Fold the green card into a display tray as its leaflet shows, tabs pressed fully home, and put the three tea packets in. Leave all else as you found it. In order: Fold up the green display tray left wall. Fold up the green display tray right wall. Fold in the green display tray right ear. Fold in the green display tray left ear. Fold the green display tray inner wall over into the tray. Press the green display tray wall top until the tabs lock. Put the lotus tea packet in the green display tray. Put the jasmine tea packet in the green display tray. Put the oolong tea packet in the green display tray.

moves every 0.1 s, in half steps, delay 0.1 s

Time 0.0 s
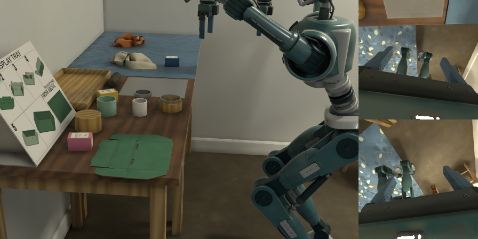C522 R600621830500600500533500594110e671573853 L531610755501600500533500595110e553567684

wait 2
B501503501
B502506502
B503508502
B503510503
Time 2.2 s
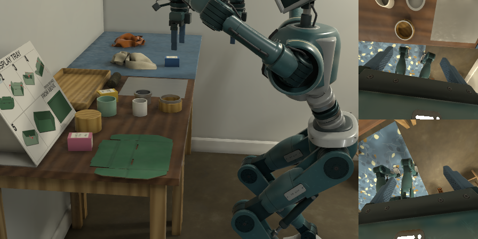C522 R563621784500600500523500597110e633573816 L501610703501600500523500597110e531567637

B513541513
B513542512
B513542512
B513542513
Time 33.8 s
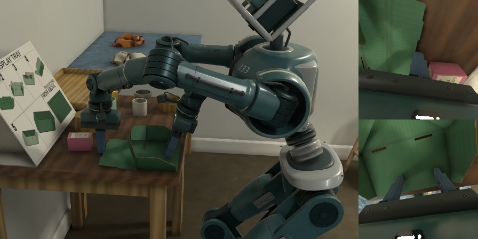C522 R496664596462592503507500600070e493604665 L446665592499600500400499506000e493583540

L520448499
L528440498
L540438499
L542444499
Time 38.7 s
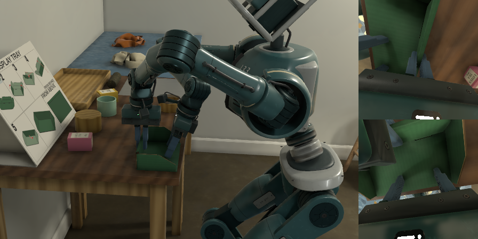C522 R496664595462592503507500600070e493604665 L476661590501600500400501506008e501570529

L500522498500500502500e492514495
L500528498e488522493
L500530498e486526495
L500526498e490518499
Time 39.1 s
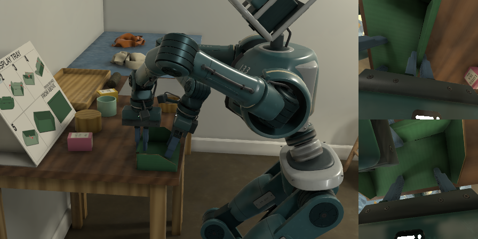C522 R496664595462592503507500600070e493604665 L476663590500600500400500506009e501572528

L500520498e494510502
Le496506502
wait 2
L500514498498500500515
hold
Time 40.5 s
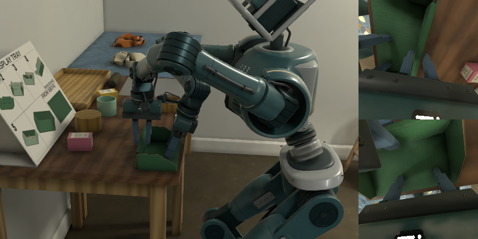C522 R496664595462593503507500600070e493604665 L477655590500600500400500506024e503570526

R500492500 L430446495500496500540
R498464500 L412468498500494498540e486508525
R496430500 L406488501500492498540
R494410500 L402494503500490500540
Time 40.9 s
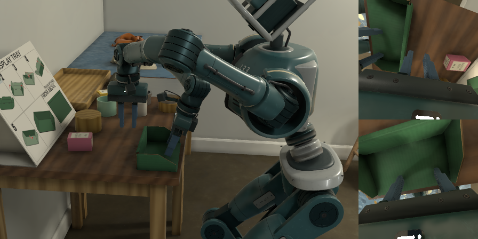C522 R496662595463593503507500600070e493603665 L466644589500600500400500504025e503569527

R472416494 L400498503500490502540
R439444488 L402500503500492502540
R419476484 L412508504500492502540
R421506484 L430522503500490502500
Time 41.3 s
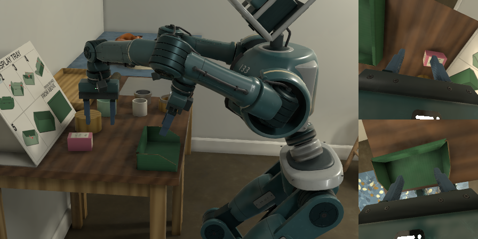C522 R490645594463593503507500600070e494595667 L443642590501600500400501497065e496576537

R441528486 L454524501
R467538492500500502500 L478514500500496502500
R488542497
R500542498
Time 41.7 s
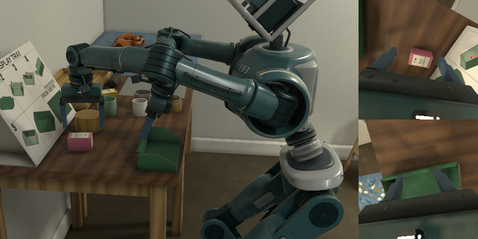C522 R477648591463593503507500600070e494597665 L433645590500600500400500492096e493583544

R506540498
R508548499
R506552498
R506550498
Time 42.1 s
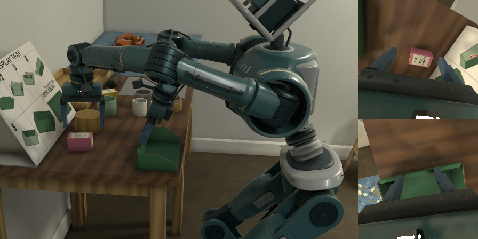C522 R477652591460592503507500600070e494599665 L433645591499600500400499492096e493582544

hold
hold
hold
hold
hold
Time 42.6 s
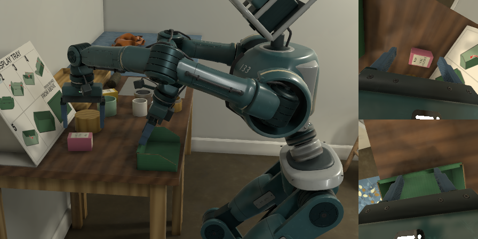C522 R477652591458591503508500600070e494599665 L434645591499600500400499492096e493583544

L494502498
L492504497
hold
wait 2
R506524498
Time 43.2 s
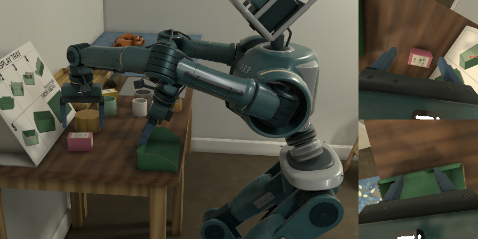C522 R477652591458591503508500600070e494599664 L433645590499600500400499492096e492583545

R504498498
R504470498
R502444504498502496497
R498446528496516498500
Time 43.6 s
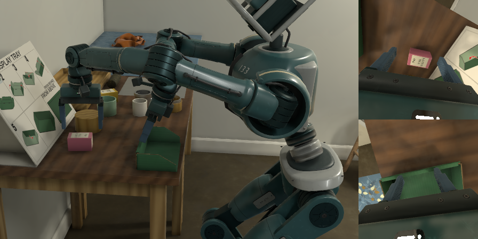C522 R478648591462593503507500600070e494598665 L433646590500600500400500492096e493583545

R494466552492530497500
R493478566492538497500
R493480568492540497500 L498504506
R489484565494540498500 L488516527
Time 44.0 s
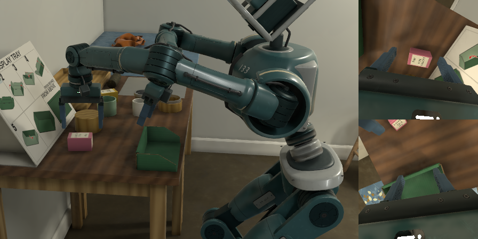C522 R477640602464593506528504596067e495594672 L433646590500600500400500492096e493583545

R483488567494540498500 L476532550
R479494567492538497500 L476554552
R477498567492538497500 L481566537
R475500564494538498500 L489566517
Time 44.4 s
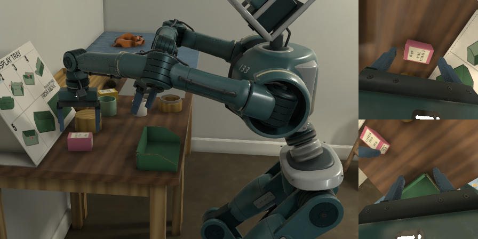C522 R473638616468594510554509584067e497594683 L429653599500600500400500492096e490590555

R473502564494540498500 L496554506500500500460
R473502566492540497500 L500530500500500500460
R473502566492540499500 L500510500500500500460
R473502564494538500500 L498500500500500502460
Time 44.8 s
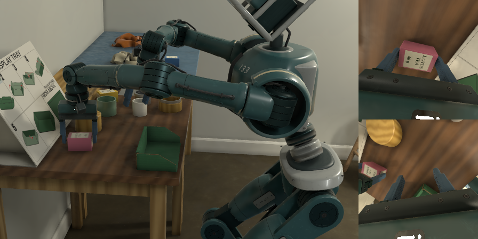C522 R468638629473595513575512565067e500595693 L428663601500600500400500492077e489597558

R473502564494538498500 L500502500500500500460
R473502566494538498500 L500502500500500500490
R471502566494538500500 L500502500500500500490
R473502564494538500500 L500502500500500500490
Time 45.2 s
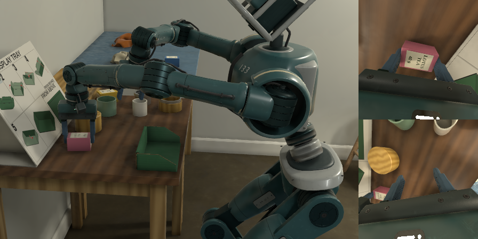C522 R462638643478596516590514540067e504597702 L428662601500600500400500492069e489597558

R473502564492538499500 L500498500
R473502564492538497500 L500482500
R473502566492540497500 L500458500
R473500566494540500500 L500436500
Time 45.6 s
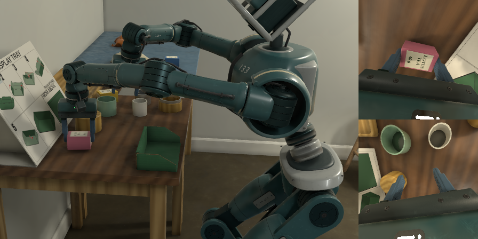C522 R457638656484598515598514513067e508599708 L428660601500600500400500492069e489596558

R473500564494538500500 L502424498
R473502564494538500500 L517420493500502500500e513446485
R473502564492538499500 L535428484500504500500e515434461
R473500562494536500500 L558454474500504500500
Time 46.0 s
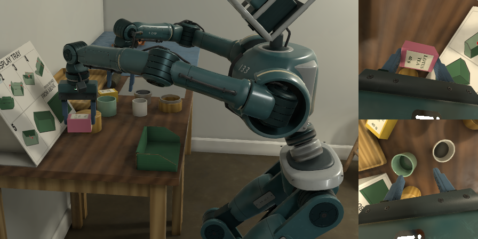C522 R451639670489598514598513484067e511600713 L430645600500600500400500493069e491588557

R476500558494534498500 L577480465500504500500
R476502558494536498500 L591498460500506498500
R475502562494538500500 L601502457500506498500
R473502566494538500500 L603504457500506498500e540460415
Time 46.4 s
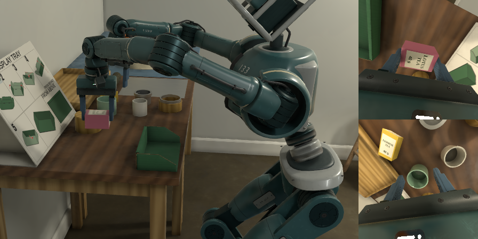C522 R446639682494599511590510459067e512601714 L446640593499600500400499497069e496575540

R473500566494538500500 L603504455500506498500e544466423
R473502564492538499500 L601506455500506498500e545474427
R473504564494538500500 L603506455500506498500
R476514558494538500500 L601506455498506498500
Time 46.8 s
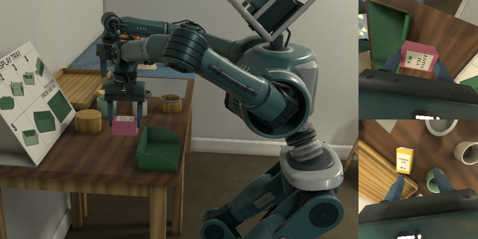C522 R440639696498600506576506435067e512601714 L467641583499600500400499501069e505568523

R480528549494538500500 L599506457498506500500
R487538535494538500500 L587506462500506498500e544492447
R493540520494538500500 L573504467500504498500
R495530508494528500500 L546502479
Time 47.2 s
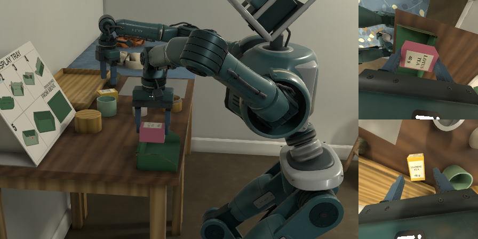C522 R437645705500600502555501416067e510603713 L487642575500600500400500505069e515566510

L519502491498502500500
R500502500
hold
L500500500
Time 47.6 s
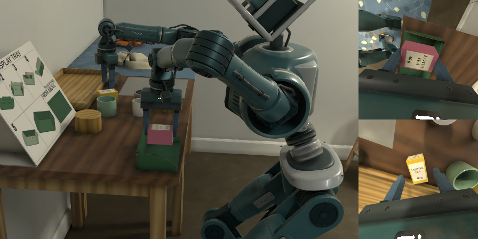C522 R436648705500600499547499412067e510605713 L491642573500600499400500506069e518565506

hold
hold
L504498500
hold
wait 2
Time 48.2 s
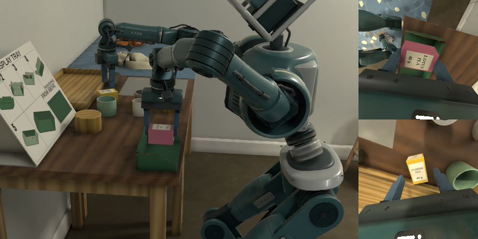C522 R436648705500600500547500412067e510605713 L492642573500600500400500506069e518565506

R494528500500502500500 L500530500
R490556499 L500560500
R492564499500502500500 L500576500
R496550498500502500460 L500572502502500500500e468542500
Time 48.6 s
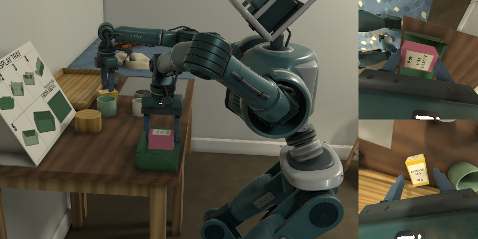C522 R435653705500600500546499411067e510607712 L492648573500600499400500506069e516567507

R500528500500500500460 L500558500e474538498
R500510500500500500460 L500542500502500500510e482526501
R502500500500500500460 L500522500500500500500e492508503
R502500500500500500460 Le496504502
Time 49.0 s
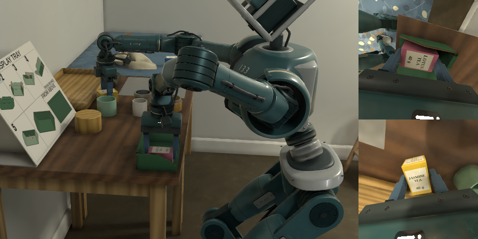C522 R435660705500600500546499411047e509610712 L491661573500600500400500506069e511574507

R500500500500500500490
R500500500500500500490
R500500500500500500490
R500500500500500500490 L500496500
L500470500
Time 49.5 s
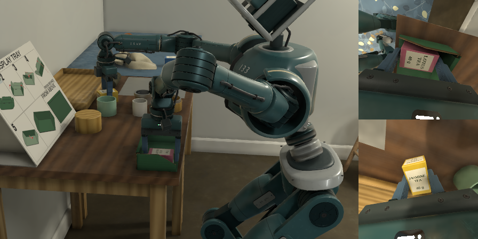C522 R435660705500600500546499411042e510610712 L492662573500600500400500506079e510575507

R500498500 L500440500
R500480500 L500416498
R498458500 L503406490
R498436498 L504410468e550480468
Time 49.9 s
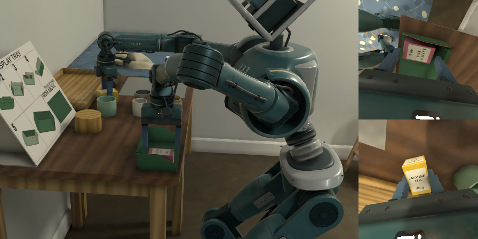C522 R435659705500600500546499411042e510610712 L491651573500600500400500506079e514571505

R500424496 L506424442
R509420483502504500500 L508452418
R519428463500506500500 L509474404
R533456436500510500500 L509490398e567548431
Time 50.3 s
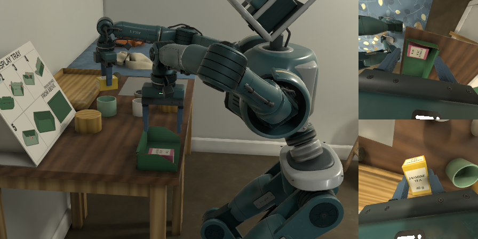C522 R435644704500600500545500411042e509603711 L493635562500600501400500506079e526571495

R546480415498514500500 L509492398e565564435
R555496402498514500500 L509492396e560578440
R555502400498514498500 L508492394
R553504400498516498500 L507492396
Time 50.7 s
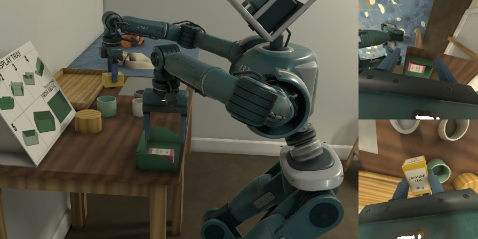C522 R444638688499600500537500407042e513602715 L495633541500600501400500507079e540585481

R553504400498516498500 L507492396
R553504402498516498500 L509492398
R555504400498516498500 L509494402
R555502400498516500500 L506494416
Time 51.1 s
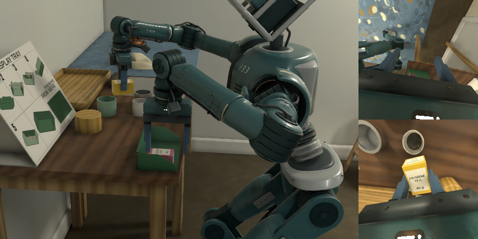C522 R455639668500600500526500404042e512603714 L497631520500600501400500507079e552600474

R555502400498514500500 L505496432
R553502402498514498500e475490464 L503498460
R553502402498516498500
R553502402500516500500
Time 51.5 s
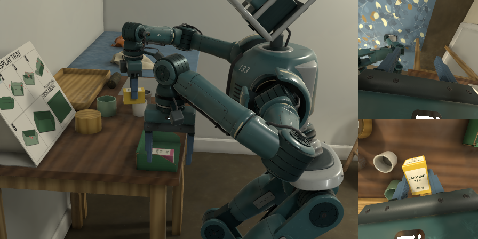C522 R467639647500600500516500401042e507602709 L498630506500600501400500507079e557607472

R553502404500514500500
R555500402500514498500 L500500500
R555500402498516498500
R553502406498516500500
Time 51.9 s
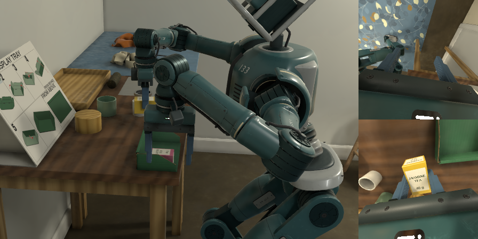C522 R478640627500600501505501400042e501600697 L498630506500600500400500507079e557607472

R549502409498514500500
R544502421500512500500
R535500438500508498500
R519500465
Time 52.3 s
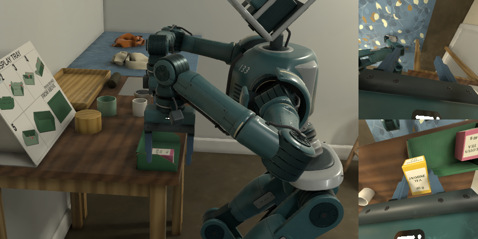C522 R489640608500600500495500400042e496599682 L498630506500600500400500506079e557607473

R507500486498502500500
hold
hold
R500530500
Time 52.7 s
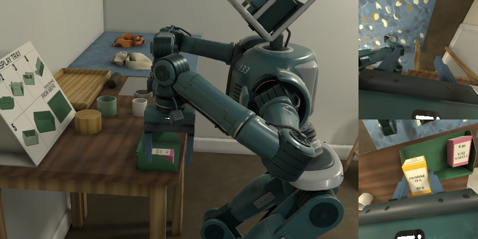C522 R491640604500600500492500400042e495598678 L498630506500600500400500506079e557607473

R500560500
R500576502
R500572502
R502560500
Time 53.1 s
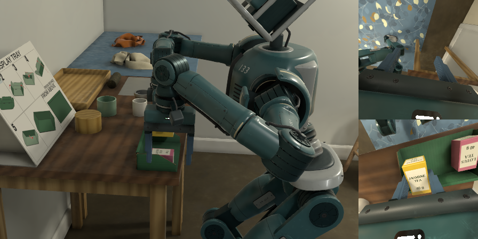C522 R491650604500600500492500400042e495603679 L498630506500600500400500506079e557607472

R502544500500500500510
R500522500500500500509
hold
R500500500
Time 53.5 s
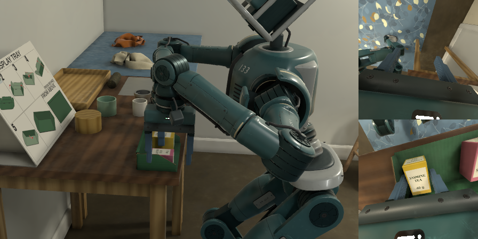C522 R491660604500600500492500400051e494608679 L498630506500600500400500506079e557607472

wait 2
R500496500
R500478500
R500456500
R498434500
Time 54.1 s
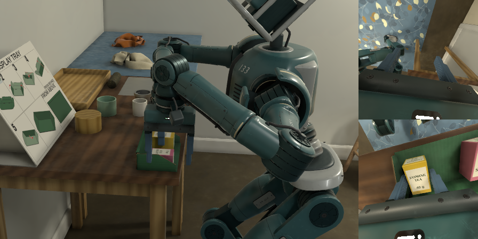C522 R491658604500600500492500400051e494608680 L498630506500600500400500506079e557607472

R498420502500498500540
R499412518500486500540
R501418540500472500540
R503444570500466500535
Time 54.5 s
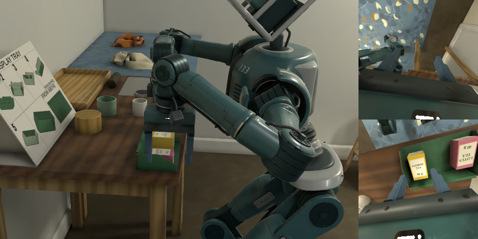C522 R491642605500600500496500400061e495600680 L498630506500600500400500506079e557607472

R503474594500464500500e532482587
R504492607500464500500e545484603
R504496609500466500500e549496598
R504498607502466500500
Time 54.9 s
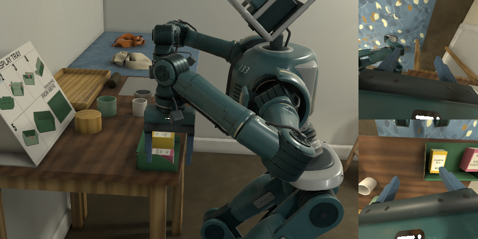C522 R492635623500600499522499402096e502595697 L498630506500600500400500506079e557607472

R504498607502466500500
R504498609500464500500
R504498609500464500500
R504498609502464500500
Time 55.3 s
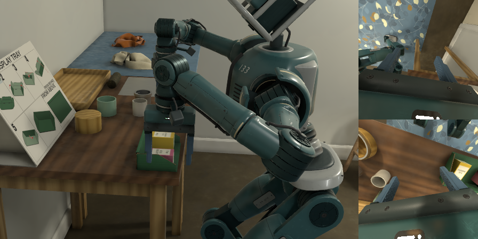C522 R493634646500600499545500411096e514599716 L498630506500600501400500506079e557607472

R504498607502466500500
R504498607502466500500
R502498606500464500500
R502498608500464500500
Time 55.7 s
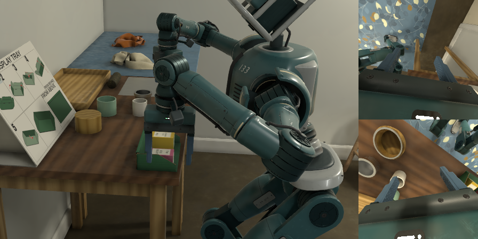C522 R494634668500600500566500425096e530603730 L498630506500600501400500506079e557607472

R504498609502464500500
R504498607502466502500
R502498606502466502500
R502498606502464500500
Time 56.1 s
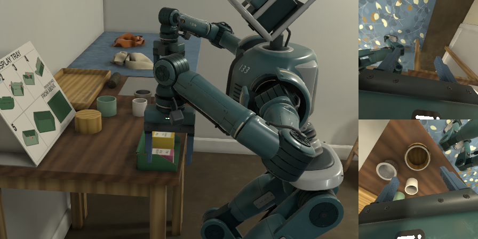C522 R494633691500600499583500444096e546606738 L498630506500600501400500506079e557607472

R503498600502464500500
R504498586502464500500
R503498568502466500500
R501498540502478500500
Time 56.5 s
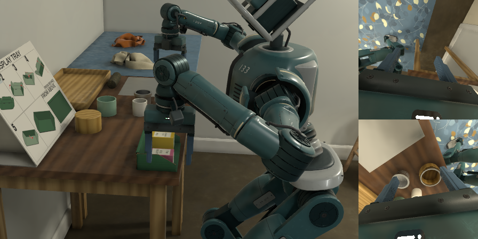C522 R495633711500600500594500467096e558607741 L498630506500600500400500506079e557607472

hold
R500500502
R500500500500500500500
hold
